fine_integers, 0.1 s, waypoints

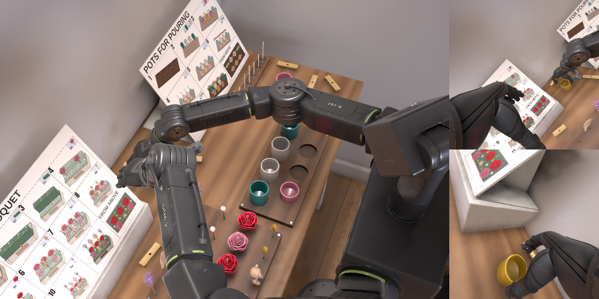R 694 -63 860, -1 0 -100, 86 51 -1, 68, tips 12 -1 105, 20 79 105, 5 79 105, -9 34 55, -18 33 50. L 541 120 1132, 0 0 -100, -99 17 0, 81, tips 13 10 103, 18 -89 104, 3 -90 105, -11 -90 102, -24 -88 86. Base. Camera 148 532 1993, 27 -53 -81, -91 -41 -4
69422,-6312,86008,-15488,-27191,131,6756,1245,-96,10456,1955,7901,10531,533,7938,10537,-865,3385,5515,-1758,3306,4986,54146,11972,113198,-20225,24026,38,8060,1267,1035,10330,1774,-8906,10425,334,-8956,10524,-1054,-9010,10210,-2366,-8789,8573,0,0,0

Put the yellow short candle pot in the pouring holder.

69686,-6292,85737,-15605,-27231,102,6759,1250,-89,10458,2047,7921,10530,526,7999,10532,-878,3387,5433,-1824,3323,4939,54132,11947,113211,-20218,24024,47,8060,1267,1035,10330,1774,-8906,10425,334,-8956,10524,-1054,-9010,10210,-2366,-8789,8573,11,8,0
